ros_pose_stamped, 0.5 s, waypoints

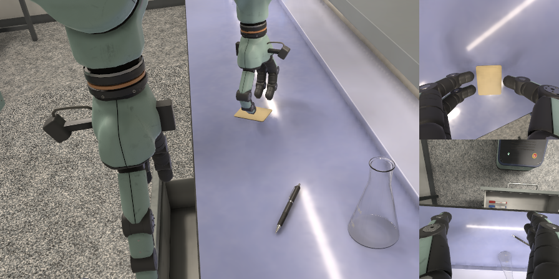R 582 -310 207, 0 0 -100, 0 100 0, 152, tips 0 -92 177, 15 90 178, -15 90 178. L 791 243 36, 0 0 -100, -52 -85 0, 55, tips 0 39 166, 15 -39 167, -15 -39 167. Camera 670 -721 578, -1 84 -55, 99 -6 -11
right_pose: {position: {x: 0.5819, y: -0.3098, z: 0.2068}, orientation: {x: 0.000, y: 1.000, z: 0.000, w: 0.000}}
right_gripper: {position: 0.1523}
right_thumb: {thumb_x: 0.0000, thumb_y: -0.0918, thumb_z: 0.1767}
right_index: {index_x: 0.0152, index_y: 0.0901, index_z: 0.1782}
right_middle: {middle_x: -0.0152, middle_y: 0.0901, middle_z: 0.1782}
left_pose: {position: {x: 0.7914, y: 0.2426, z: 0.0361}, orientation: {x: 0.962, y: -0.272, z: 0.001, w: 0.000}}
left_gripper: {position: 0.0554}
left_thumb: {thumb_x: 0.0000, thumb_y: 0.0393, thumb_z: 0.1664}
left_index: {index_x: 0.0152, index_y: -0.0386, index_z: 0.1672}
left_middle: {middle_x: -0.0152, middle_y: -0.0386, middle_z: 0.1672}

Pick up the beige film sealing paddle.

right_pose: {position: {x: 0.5820, y: -0.3099, z: 0.2067}, orientation: {x: 0.000, y: 1.000, z: 0.000, w: 0.000}}
left_pose: {position: {x: 0.7966, y: 0.2402, z: 0.0314}, orientation: {x: 0.960, y: -0.281, z: 0.000, w: 0.000}}
left_gripper: {position: 0.0575}
left_thumb: {thumb_x: 0.0000, thumb_y: 0.0404, thumb_z: 0.1664}
left_index: {index_x: 0.0152, index_y: -0.0397, index_z: 0.1674}
left_middle: {middle_x: -0.0152, middle_y: -0.0397, middle_z: 0.1674}
